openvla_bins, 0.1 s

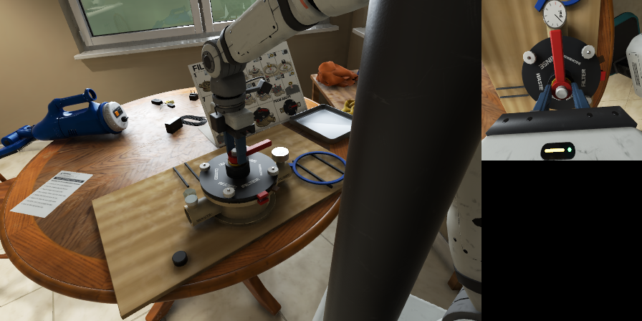R -11 -15 661, 9 82 57, 53 44 -72, 39. Base. Camera 529, -10 -81 -57

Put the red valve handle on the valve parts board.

128 124 125 128 128 128 65 128 128 128
